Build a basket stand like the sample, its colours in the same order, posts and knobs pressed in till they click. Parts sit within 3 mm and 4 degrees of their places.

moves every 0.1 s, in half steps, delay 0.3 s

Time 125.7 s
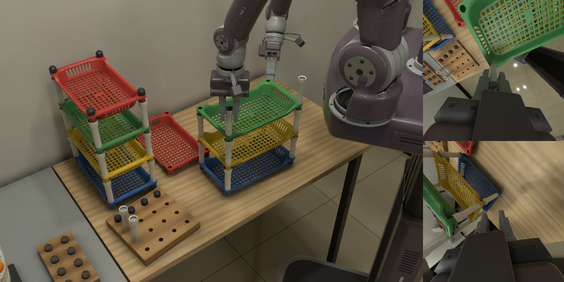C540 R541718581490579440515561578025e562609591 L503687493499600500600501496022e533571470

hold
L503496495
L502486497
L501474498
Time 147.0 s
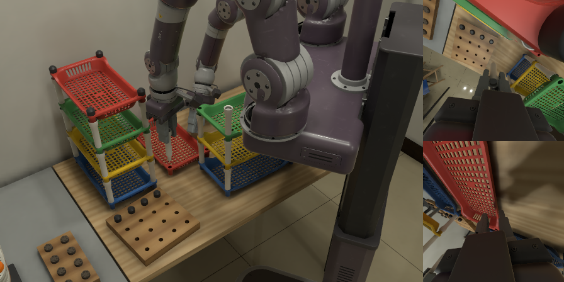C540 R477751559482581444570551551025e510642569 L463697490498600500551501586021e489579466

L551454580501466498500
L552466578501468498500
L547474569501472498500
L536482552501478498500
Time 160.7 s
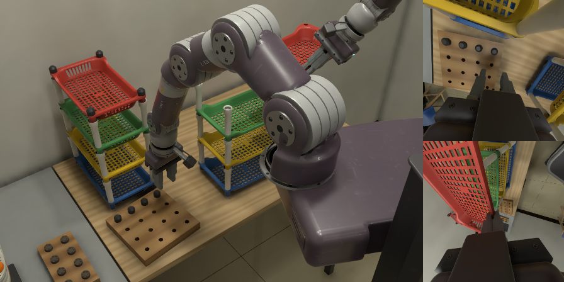C540 R551661506444582513557549434005e603560459 L457737484493599508573500568034e487621452

R441516523501510502500 L498508513504502502500
R466508513501508502500 L501500502
R487500505
hold
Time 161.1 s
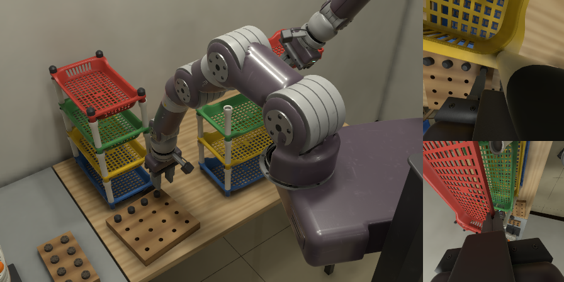C540 R532668515446582519549550428005e590569465 L454747494489599512575500566034e488634454

hold
hold
hold
hold
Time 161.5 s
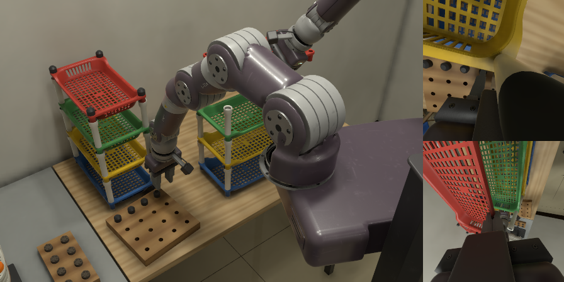C540 R527669517446581522546550427005e587572466 L454747494489598513576500565034e488635454

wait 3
L503496498
R506496499
L503496498
hold
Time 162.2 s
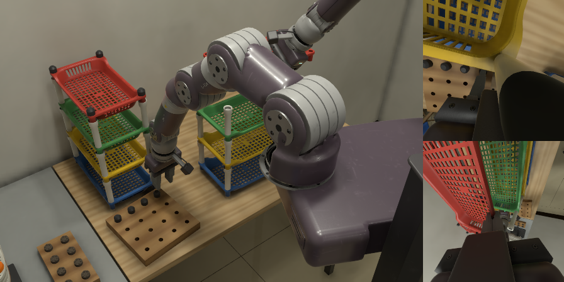C540 R527669517446581522546550427005e587572466 L454748494489598513576500565034e488635454

hold
hold
E506500
E525502
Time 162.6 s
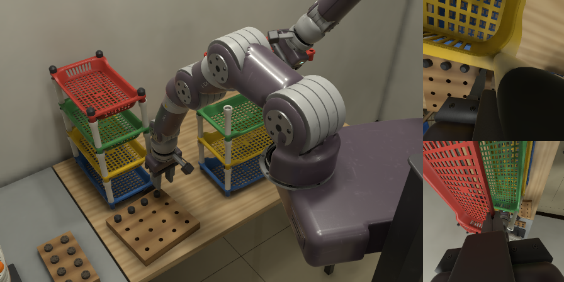C540 R527669517446581522546550427005e587572466 L454747494489598513576500565034e488634454

E553503
E585505
E614507
E638509
E653510
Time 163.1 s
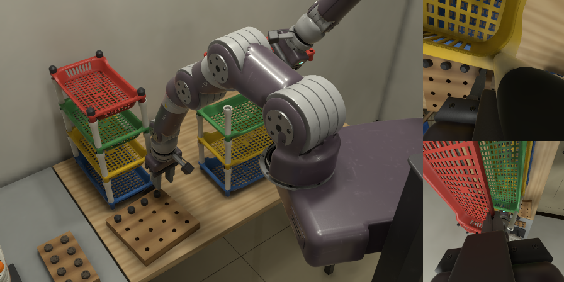C540 R527669517446581522546550427005e587572466 L454747494489598513576500565034e488634454

R502498498 E660510
R502498498502500500500 E657509
E645509
E624508
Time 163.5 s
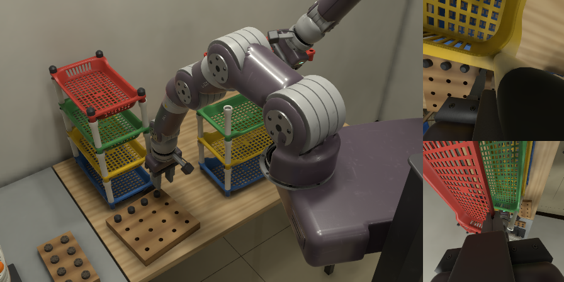C540 R527669517446581522546550427005e587572466 L454747494489598513576500565034e488634454

E596506
E562504
hold
hold
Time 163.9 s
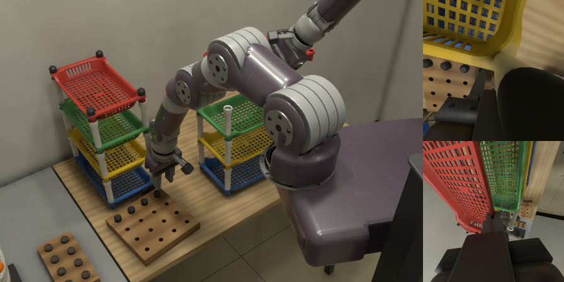C540 R527669517446581522546550427005e587572466 L454747494489598513576500565034e488634454

hold
hold
hold
hold
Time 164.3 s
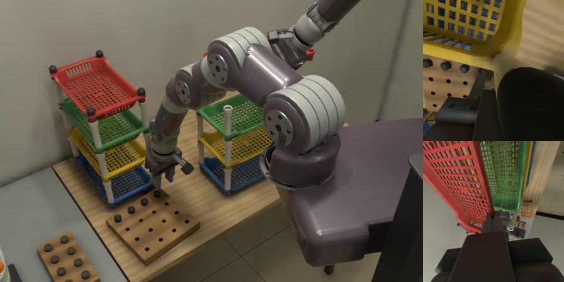C540 R527669517446581522546550427005e587572466 L454747494489598513576500565034e488634454

hold
R498498494501498502500
R492498489501496502500
R491496487500496500500
R492498486500496500500
R496498491
hold
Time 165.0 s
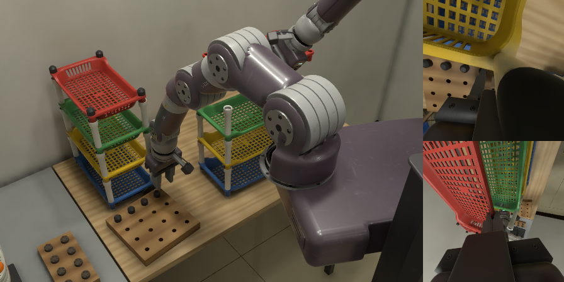C540 R526669516445581521547551428005e587572465 L454747494489598513576500565034e488634454

hold
hold
hold
hold
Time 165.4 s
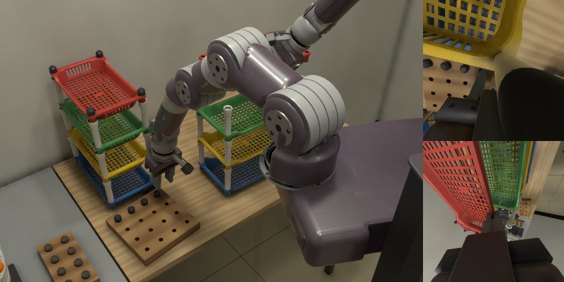C540 R525669514445581520548550428005e586572465 L454747494489598513576500565034e488634454

hold
R499500491
R495504482502502499500
R491508470
R488512462502502499500
R489508466502500499500
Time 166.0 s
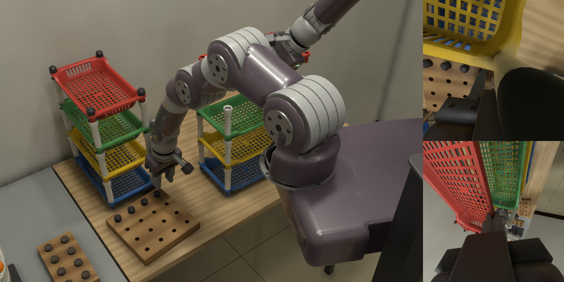C540 R524670514445581520548550428005e586572465 L454747494489598513576500565034e488634454

R494506477502500499500
R499508488
R502510496
R503514498
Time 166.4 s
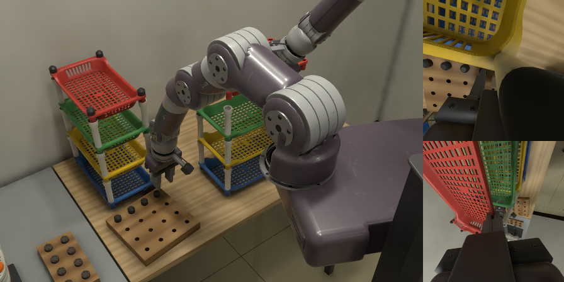C540 R521672507446582522548551428005e584573461 L454747494489598513576500565034e488634454

R502516499
R503518498
R502518499
R503518498
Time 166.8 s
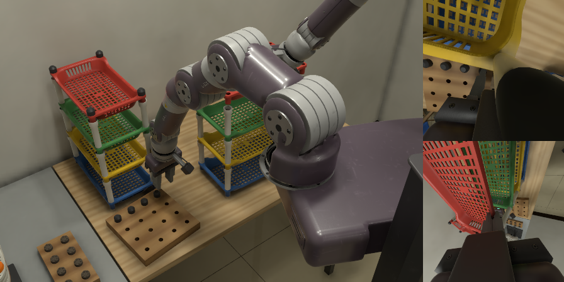C540 R521676506447582522548550428005e583576460 L454747494489598513576500565034e488634454

R503514498
R503508498
hold
hold
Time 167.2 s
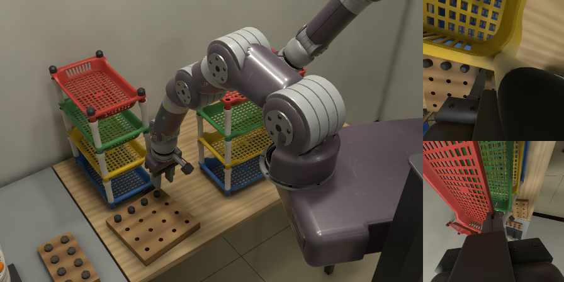C540 R521680506447582522548550428005e582579461 L454747494489598513576500565034e488634454

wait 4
R502498499500500500520 L503492490
R502496499 L504488485
L499486481505498504500
L496488481507496507500
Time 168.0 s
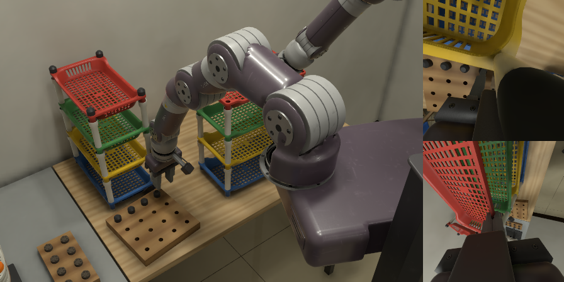C540 R521680506447582522548550428005e582580461 L454747494489598513576500565034e488634454

L489498481502496503500
R503496498 L484506484499496498500
R509488496 L486510490495498496500
R517476493 L490506497495500496500
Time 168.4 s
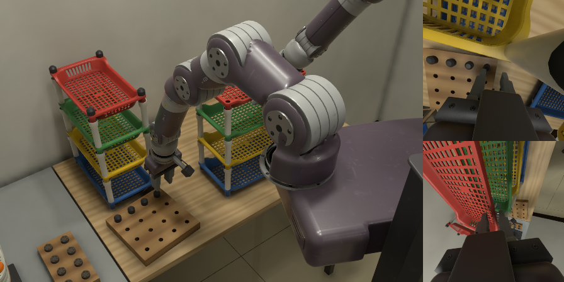C540 R521680506447582522548550428025e582580461 L454745491486598516575500566034e487630453

R535458487
R555446481
R577452477
R594470478500500500510
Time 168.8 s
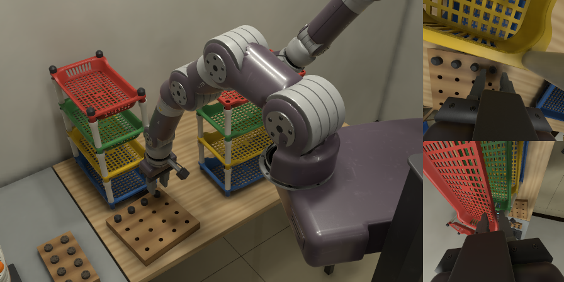C540 R523677506447582522548550428025e585575459 L451747489488598513574500567034e485633452

R604492481
R605510482502500499500
R606522484
R605526482
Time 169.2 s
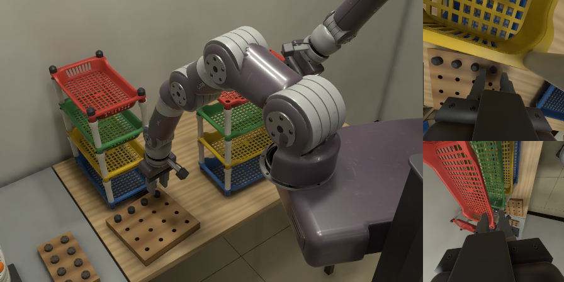C540 R537669502446582522548551428025e595567454 L451747489488598513574500567034e485633452

R605526482
R605526482e547506504
R600526486e542504512
R588524487
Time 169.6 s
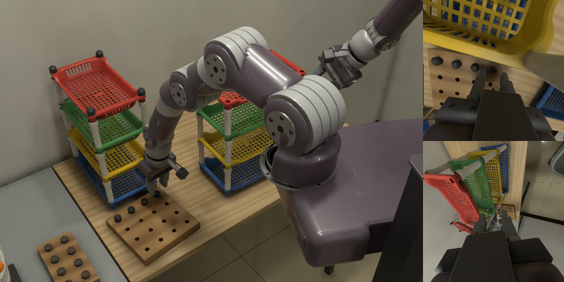C540 R559672498446581522548551429035e607567450 L451747489488598513574500567034e485633452

R565518488500502497500
R543510492 L502498499
R521504495
R508502497500500500500
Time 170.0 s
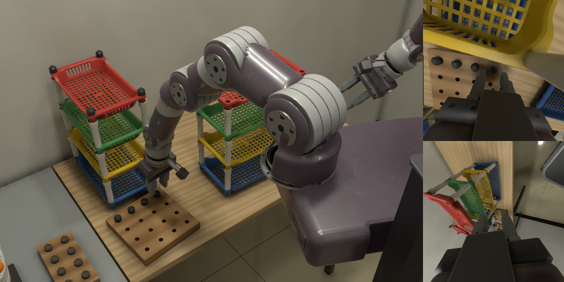C540 R579677495446581522548551428035e616569451 L451747489488598513574500567034e485634452

hold
hold
hold
hold
